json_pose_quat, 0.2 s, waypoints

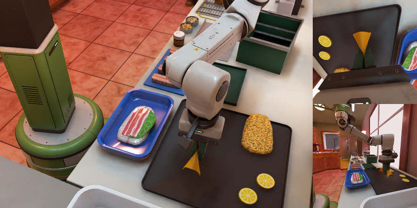R 539 -447 924, 0 -1 -100, -98 19 0, 8. Base. Camera 497 -942 1559, -9 72 -69, 99 12 0
{"arm": {"position": [0.539, -0.447, 0.924], "rotation": [0.001, 0.635, -0.773, 0.003], "gripper": 0.008}, "base": [0.000, 0.000, 0.000]}

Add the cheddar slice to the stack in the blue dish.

{"arm": {"position": [0.537, -0.446, 0.925], "rotation": [0.001, 0.636, -0.772, 0.000]}}
